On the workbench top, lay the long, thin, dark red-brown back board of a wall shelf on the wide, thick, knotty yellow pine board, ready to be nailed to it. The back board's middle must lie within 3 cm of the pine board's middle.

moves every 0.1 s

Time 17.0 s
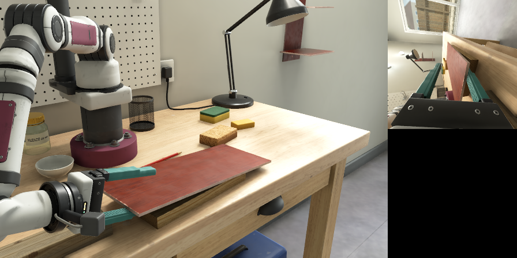C521 R477579382565526571482597481058

R501507501487500511500
R500508500486500512500
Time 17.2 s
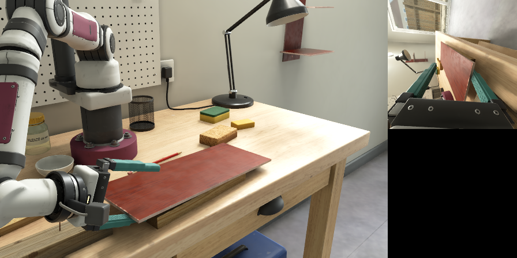C521 R477581382563536568475593474080

R496509496486500513500
R492509492486500513500
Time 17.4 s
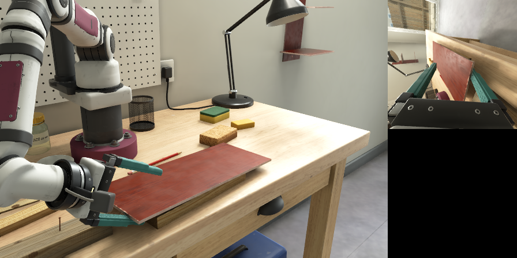C521 R477583382558552563465586462080

R488508488487499513500
R486504485487499513500
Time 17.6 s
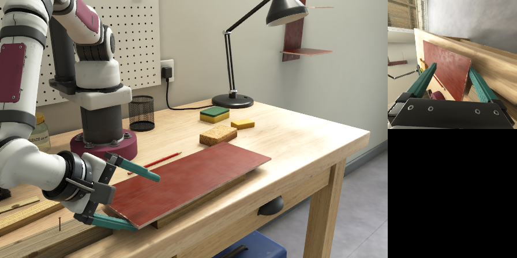C521 R474585379553563557457578454080

R487490486486500513500
R489474489487500513500
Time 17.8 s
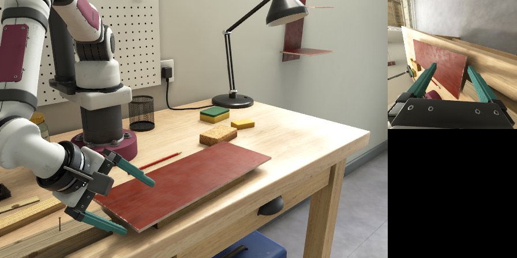C521 R471583376547573550451568446080

R492461492488500512500
R495456495489500510500
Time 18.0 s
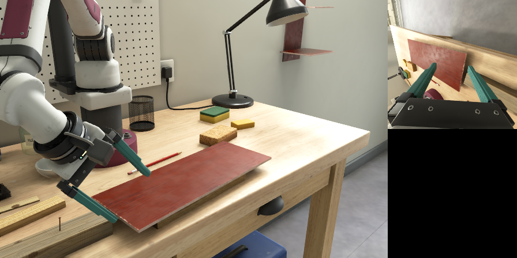C521 R470575374540581542445558440080

R497460497491500509500
R498469497494499507500
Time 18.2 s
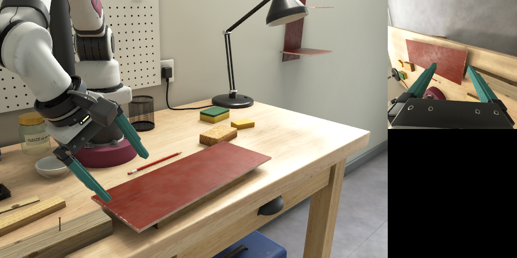C521 R469566373534587536441549436080

R499483499497499504500
hold
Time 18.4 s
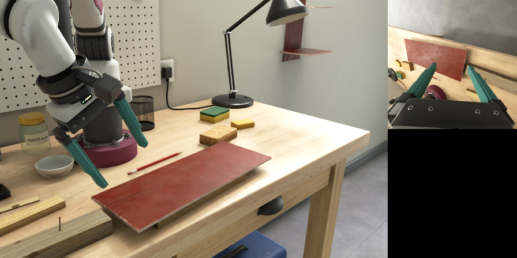C521 R469562373531589533440546435080

hold
hold
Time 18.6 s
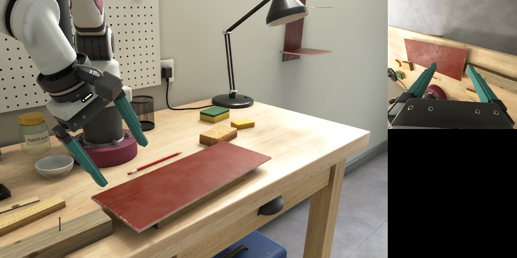C521 R469562373531589533440545434080

hold
hold
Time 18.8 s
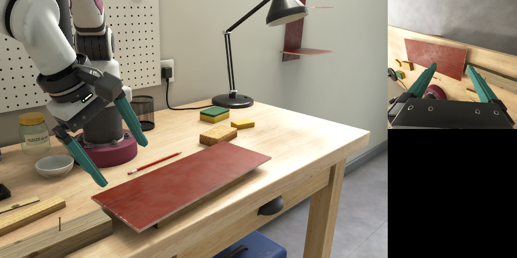C521 R469562373531589533440545434080

hold
hold
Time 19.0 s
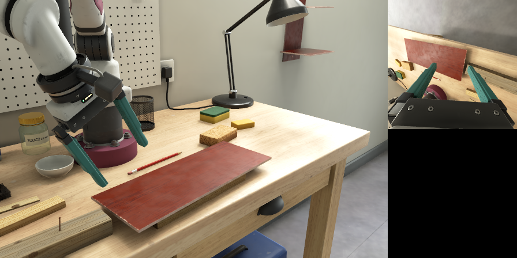C521 R469562373531589533440545434080

hold
hold
